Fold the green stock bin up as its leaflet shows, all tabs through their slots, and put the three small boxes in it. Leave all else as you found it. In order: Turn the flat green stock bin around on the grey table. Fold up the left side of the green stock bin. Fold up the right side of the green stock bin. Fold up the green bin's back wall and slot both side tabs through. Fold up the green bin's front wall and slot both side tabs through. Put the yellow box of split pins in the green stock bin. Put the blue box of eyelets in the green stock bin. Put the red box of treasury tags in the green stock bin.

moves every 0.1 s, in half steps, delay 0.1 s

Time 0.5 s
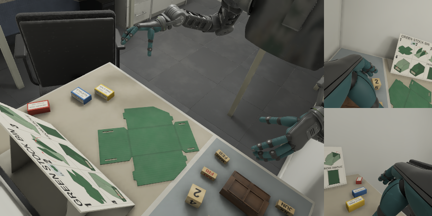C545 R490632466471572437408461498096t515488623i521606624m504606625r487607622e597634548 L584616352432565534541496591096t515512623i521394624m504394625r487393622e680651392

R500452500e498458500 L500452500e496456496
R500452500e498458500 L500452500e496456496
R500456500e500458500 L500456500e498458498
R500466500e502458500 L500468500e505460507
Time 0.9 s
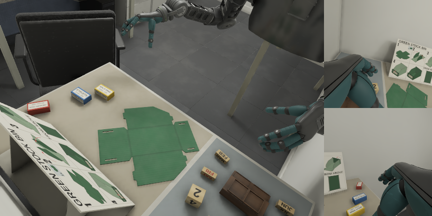C545 R490623466471572437408461498096t515488623i521606624m504606625r487607622e596627548 L584607352432565534541496591096t515512623i521394624m504394625r487393622e679644391

R500484500e506468499 L500484500e509472511
hold
hold
hold
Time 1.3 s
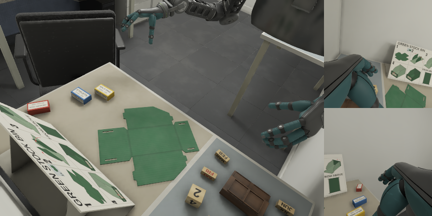C545 R490620466471572437408461498096t515488623i521606624m504606625r487607622e597621548 L584604352432565534541496591096t515512623i521394624m504394625r487393622e680638392

hold
hold
B507500496
B521500488
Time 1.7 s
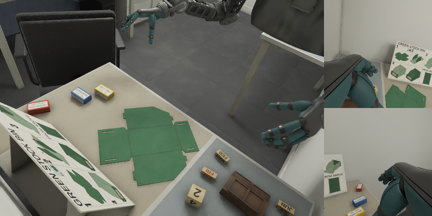C545 R490620467471572438408461498096t515488623i521606624m504606625r487607622e597621547 L584604352432565534541495591096t515512623i521394624m504394625r487393622e679638391

B537500479
B545501474
B544502475
B533501481
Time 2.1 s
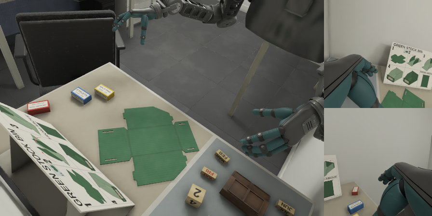C545 R479619462466572439408461505096t515488623i521606624m504606625r487607622e592621537 L565603342434565539548496588096t515512623i521394624m504394625r487393622e664638375

B517501490
hold
hold
hold
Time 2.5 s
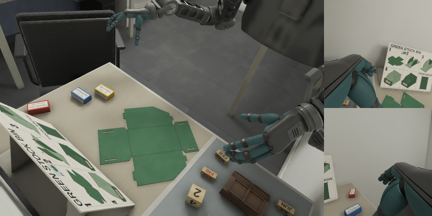C545 R477620462466572440408461506096t515488623i521606624m504606625r487607622e591621534 L561604340435565540549495587096t515512623i521394624m504394625r487393622e659638371

hold
hold
hold
hold
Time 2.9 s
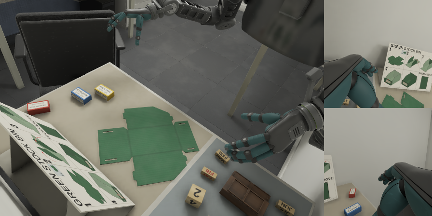C545 R477620462466572440408461506096t515488623i521606624m504606625r487607622e591621534 L561604340435565540549496587096t515512623i521394624m504394625r487393622e660638372

hold
hold
hold
Lt511493502i500495498m500498500
Lt543468499i502485493m500490498r500495498
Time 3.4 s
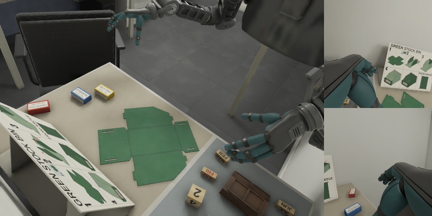C545 R477620462465572440408461506096t515488623i521606624m504606625r487607622e591621534 L561604340435565540549496587096t516512623i521394624m504394625r487393622e660638371

Lt558437483i504471481m500476494r498486495
Lt542416463i505472479m500462483r496473485
Lt499416454i504477478m500467480r496471481
Lt482448469i502488488m501485489
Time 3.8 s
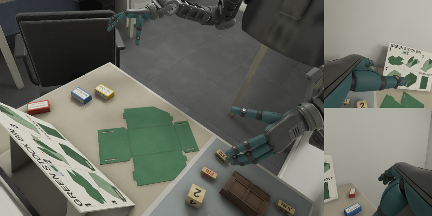C545 R477620462465572440408461506096t515488623i521606624m504606625r487607622e591621534 L561604340435565540549496587058t580435597i525366607m504359614r485371611e660638371

Lt483479488i501496496m501493493
Lt492496499i498505505m500501501r499498498
Lt495509507i492533523m499534519r500516512
Lt490523512i491565527m499584512r503564518
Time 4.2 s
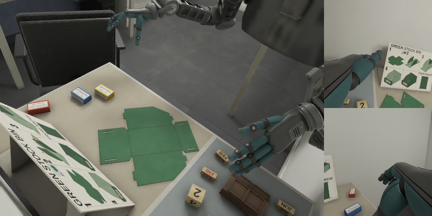C545 R477620462465572440408461506096t515488623i521606624m504606625r487607622e591621534 L561604340435565540549496587028t560400577i525363605m504352607r483358601e660638371

Lt480537509i494574517m501595475r506594488
Lt469543497i498554503m503563454r506576453
Lt476533493i500531496r503534451
Lt485518495i501513497
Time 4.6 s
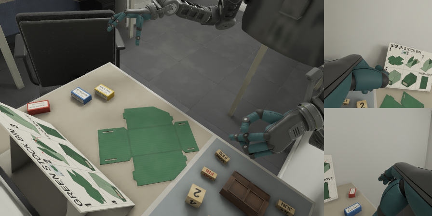C545 R477620462465572440408461506096t515488623i521606624m504606625r487607622e591621534 L561604340435565540549496587000t532443585i517443627m506454585r489459581e660638371

Lt494506498m500502493r501500492
Lt498502498i500502500m500501494
Ri499500500m500496500 Lt498502499i500502499
Ri497500500m500476497r500484501
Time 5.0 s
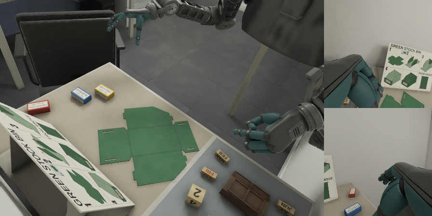C545 R477620462465572440408461506096t515488623i521606624m504606625r487607622e591621534 L561604340435565540549496587000t523455581i517451625m506457575r490460566e660638371

Ri496500500m501450480r500456492
Ri496500500m502447456r502439465
Ri497500500m502468458r503455448 Li500498501
Rm501489476
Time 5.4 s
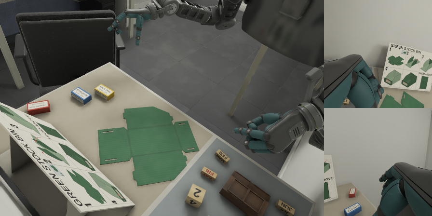C545 R477620462465572440408461506074t515488623i516605624m505548592r489548599e591621534 L561604340435565540549496587000t521456581i518454624m506457574r490460566e660638371

Rr501497482
Rm500499495r500499494
Rr500501496
R500500496r500501497
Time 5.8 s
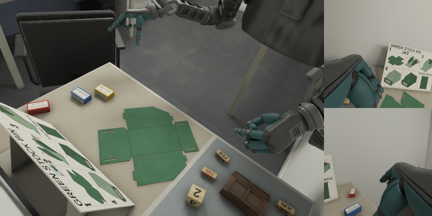C545 R477620462465572440408461506071t515488623i515604624m506544576r490539568e591621534 L561604340435565540549496587000t521456581i518452625m506457574r490460566e660638371

R502502486500498498500
R505506472498494496500
R509508454496492494500
R514508438496490492500
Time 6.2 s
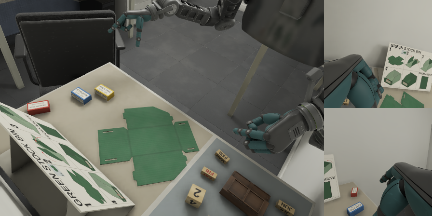C545 R478621458469572439407463504071t515488623i515604624m506544575r490540566e588623532 L561604340435565540549496587000t521456581i518452625m506457574r490460566e660638371

R520508423498486490500
R524506409498482488500
R531504399498480488500
R541502393500478486500
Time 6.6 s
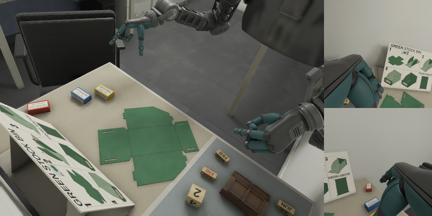C545 R483622440481573434405470494071t515488623i515604624m506544575r490540566e579629527 L561604340435565540549496587000t521456581i518452625m506457574r490460566e660638371

R551500389504476488500e431522464
R557496389508476490500e425518464
R563494396510476492500e421516458
R569494402514474494500e421512454
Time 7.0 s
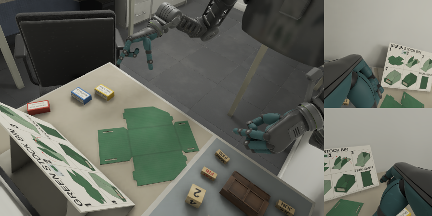C545 R494622416498577436405479477071t515488623i515604624m506544575r490540566e563633518 L561604340435565540549496587000t521456581i518452625m506457574r490460566e660638371

R570494412518476496500e419506452
R570494426520478501500e419498454
R568498442522482505500e421492456
R563502456524484509500e425486456
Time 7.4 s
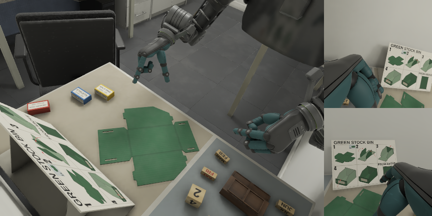C545 R510621399509584447410484459071t515488623i515604624m506544575r490540566e547633508 L561604340435565540549496587000t521456581i518452625m506457574r490460566e660638371

R555504467526488511500e427482458
R547506479526492513500e431478460
R536508489526494515500e435474464
R528508499524496517500e441472470
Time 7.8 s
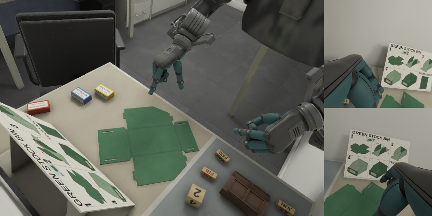C545 R521622393504593465415485450071t515488623i515604624m506544575r490540566e532629500 L561604340435565540549496587000t521456581i518452625m506457574r490460566e660638371

R520508507522500517500e449472475
R514508510520502517500e455472477
R506506512518502514500e460472481
R502506512516504514500e466476485
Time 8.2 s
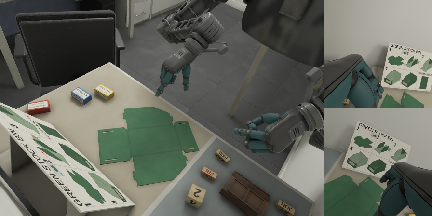C545 R525624395492598480417482448071t515488623i515604624m506544575r490540566e522623495 L561604340435565540549496587000t521456581i518452625m506457574r490460566e660638371

R500504512512504512500e474480487
R500502510508504508500e480484491
R498502510506502506500e486488496
R498502506504500504500e492494498
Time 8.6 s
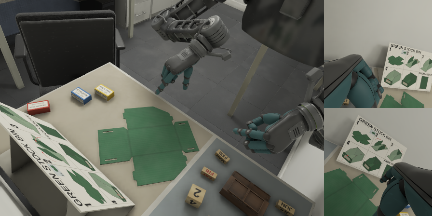C545 R524625398484598488417480449071t515488623i515604624m506544575r490540566e517619493 L561604340435565540549496587000t521456581i518452625m506457574r490460566e660638371

R500500502502500502500e498498498
hold
hold
hold
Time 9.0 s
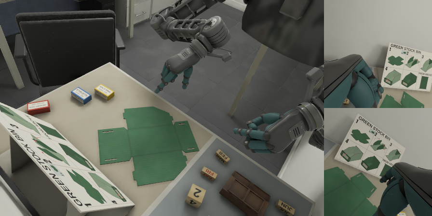C545 R524625398482598489417479448071t515488623i515604624m506544575r490540566e517619493 L561604340435565540549496587000t521456581i518452625m506457574r490460566e660638371

R500506500 L476516503490510502500
R500512500 L454534505480522505500
R500516500 L444542509476526505500
R500516500 L444540509474526505500
